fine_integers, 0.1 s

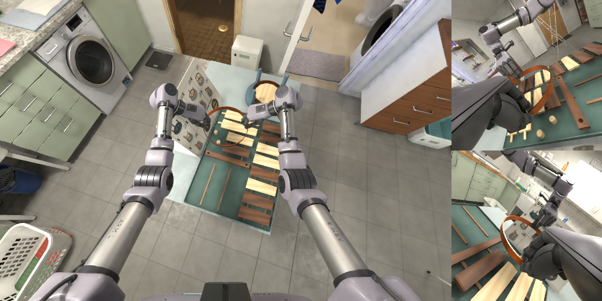R 604 -109 178, 1 20 -98, 1 98 20, 0, tips 15 44 124, 21 55 125, 5 55 125, -12 43 56, -28 40 51. L 606 108 177, -1 -20 -98, 1 98 -20, 0, tips 15 -41 123, 21 -52 125, 5 -52 124, -12 -42 56, -28 -39 52. Base. Head 0 69. Camera 216 0 856, 36 0 -93, 0 -100 0
60420,-10894,17805,163,31207,3222,0,1502,4361,12385,2113,5500,12507,500,5484,12546,-1177,4273,5564,-2779,4040,5118,60604,10752,17695,-199,-31207,3228,0,1463,-4140,12333,2087,-5237,12536,500,-5227,12423,-1172,-4223,5561,-2758,-3944,5171,0,0,0,16,12001

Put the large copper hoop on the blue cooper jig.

60447,-10940,17839,170,31227,3202,0,1996,7421,10684,2015,3842,11752,500,3725,11563,-1161,4236,5596,-2760,4050,5119,60606,10740,17730,-200,-31217,3221,0,1899,-7099,10781,1897,-3453,11663,500,-3872,11589,-1159,-4228,5553,-2727,-3912,5199,5851,1100,-713,22,12000
